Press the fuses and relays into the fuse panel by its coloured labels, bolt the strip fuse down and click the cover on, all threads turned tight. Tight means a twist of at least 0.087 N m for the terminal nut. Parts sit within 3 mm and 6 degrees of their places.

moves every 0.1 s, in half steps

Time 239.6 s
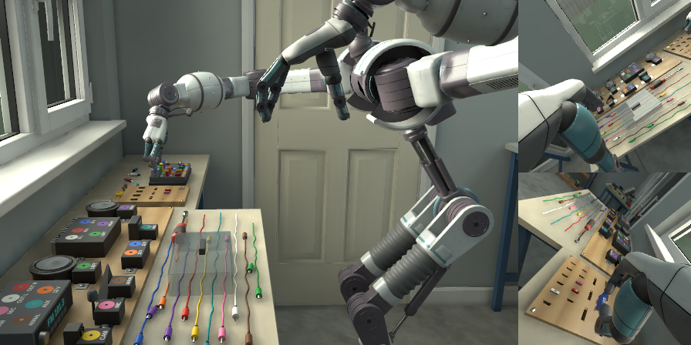C514 R412597649485599497496497400010t524535634i527578636m509555584e497538753 L521530479500600500600500500119t522514652i530370654m506370654e659496478

R506498605e547498553
R506502605t501510496i501490495m500500498e547500551
R506502605e545500547
R504500604t501511495i502489495m500500498e545500543
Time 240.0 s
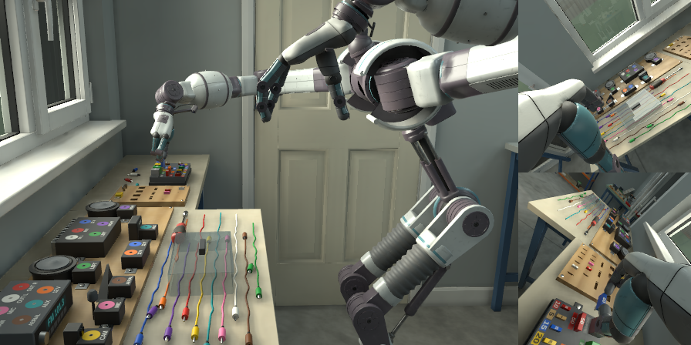C514 R413597672485599497496496400011t524535634i526578636m509555582e507538764 L521530479500600500600500500119t522514652i530370654m506370654e659496478

R503498606e544498539
R506500605t501513495i502488494m500500498e544500537
R506502603e538496532
R504502596
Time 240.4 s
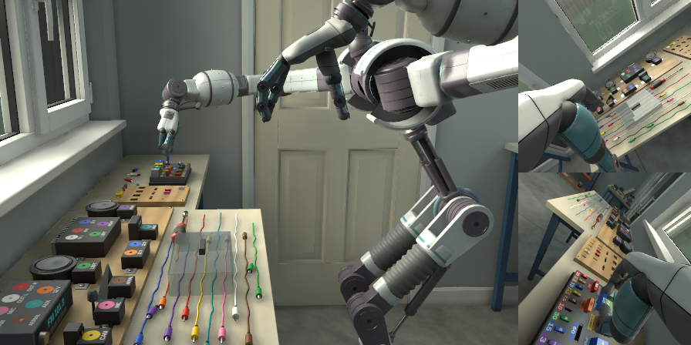C514 R414597694485599497496496400010t524536634i526578636m509555580e517538773 L521530480500600500600500500119t522514652i530370654m506370654e659496478

R503504576
R503516546t501510495i502490495m500501499
R501518520t501507497i501493497m500501500
Rt501504498i501495498m500500502
